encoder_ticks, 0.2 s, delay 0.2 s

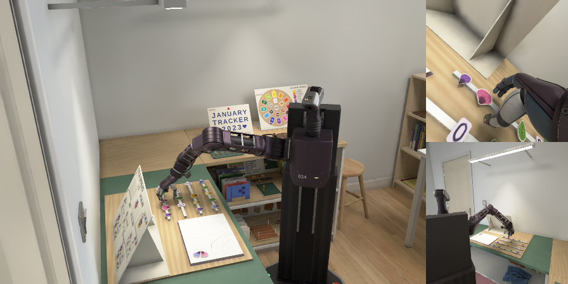R joints 123 45 107 98 -64 -52 -106, 202 -642 859, 5 4 -100, 56 -83 0, 44, tips 12 11 105, 20 68 106, 5 68 106, -8 34 55, -18 33 50. Torso joints 591. Base. Camera 1697 -6 1819, -89 -24 -39, -25 97 -3
3443,2564,3269,3160,1317,1454,845,44,12,11,105,20,68,106,5,68,106,-8,34,55,-18,33,50,591,0,0,2048

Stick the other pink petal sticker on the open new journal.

3423,2640,3268,3096,1339,1459,854,44,12,11,105,20,68,106,5,67,105,-8,34,54,-18,33,50,591,0,0,2048
